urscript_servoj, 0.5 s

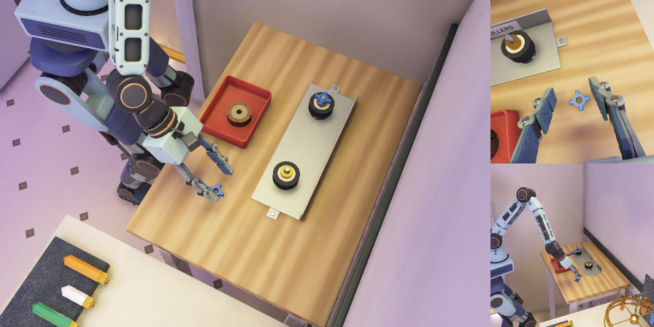R joints 20 37 -40 120 94 42 62, 433 -367 61, 55 -12 -82, -21 -98 0, 56. Torso joints 367. Camera 585 -753 985, -10 43 -90, 97 24 0
servoj([0.3493, 0.6427, -0.6985, 2.0891, 1.6465, 0.7327, 1.0754])
rq_move(152)
set_torso([0.367])

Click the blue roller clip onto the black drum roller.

servoj([0.3674, 0.6600, -0.6944, 2.0936, 1.6652, 0.7413, 1.0433])
